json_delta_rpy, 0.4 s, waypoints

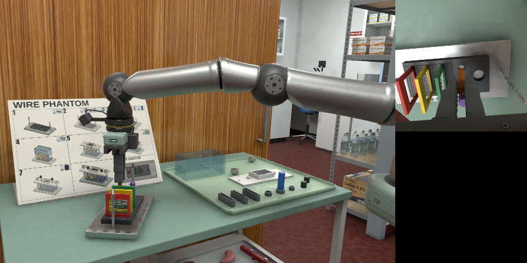R 750 -203 957, 0 0 -100, -24 -97 0, 9. Base. Camera 739 643 1242, -21 -96 -19, -98 21 4

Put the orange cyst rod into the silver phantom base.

{"arm": {"position": {"x": 0.1, "y": -0.1, "z": -5.6}, "rotation": {"roll": 0.0, "pitch": 0.1, "yaw": 0.0}, "grip": 0.00}}
